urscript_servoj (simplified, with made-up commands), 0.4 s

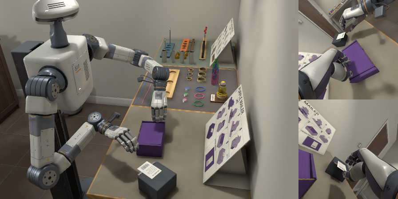R joints -1 29 -61 131 -72 -98 74, 394 -172 940, 63 -36 -68, 61 -31 73, 28, tips 15 25 124, 21 68 126, 4 68 125, -13 69 121, -27 71 109. L joints 53 43 -63 111 83 -65 -29, 450 70 939, 0 -3 -100, -7 100 -2, 18, tips 15 -30 124, 21 -63 125, 4 -63 126, -12 -64 122, -27 -66 110. Torso joints 741. Base. Camera 675 -1060 1765, -19 83 -53, 98 20 -3
right: servoj([-0.0113, 0.4980, -1.0675, 2.2888, -1.2636, -1.7025, 1.2977])
right: rq_move(181)
right: set_thumb([0.015, 0.025, 0.124])
right: set_index([0.021, 0.068, 0.126])
right: set_middle([0.004, 0.068, 0.125])
right: set_ring([-0.013, 0.069, 0.121])
right: set_little([-0.027, 0.071, 0.109])
left: servoj([0.9168, 0.7530, -1.0944, 1.9404, 1.4506, -1.1297, -0.5082])
left: rq_move(208)
left: set_thumb([0.015, -0.030, 0.124])
left: set_index([0.021, -0.063, 0.125])
left: set_middle([0.004, -0.063, 0.126])
left: set_ring([-0.012, -0.064, 0.122])
left: set_little([-0.027, -0.066, 0.110])
set_torso([0.741])
set_base([0.000, 0.000, 0.0000])

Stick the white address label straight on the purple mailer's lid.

right: servoj([-0.0094, 0.5193, -1.0435, 2.0514, -1.3913, -1.6623, 1.5513])
right: set_ring([-0.013, 0.070, 0.121])
left: servoj([0.9163, 0.7539, -1.0948, 1.9413, 1.4502, -1.1297, -0.5078])
left: set_index([0.021, -0.064, 0.125])
left: set_middle([0.004, -0.063, 0.125])
left: set_little([-0.028, -0.066, 0.110])
set_base([0.000, 0.000, -0.0001])
